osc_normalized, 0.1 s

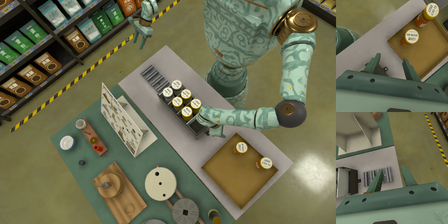R 410 -366 217, 64 0 -77, 1 -100 0, 50. L 395 297 170, -28 31 -91, 77 64 -2, 61. Base. Camera 656 395 1173, -11 -33 -94, -76 64 -13

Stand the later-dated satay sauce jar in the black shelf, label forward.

[0.000, 0.000, 0.000, 0.000, 0.000, 0.000, 0.10, -0.023, 0.123, -0.022, 0.034, 0.025, -0.098, -0.11, 0.000, 0.000, 0.000]
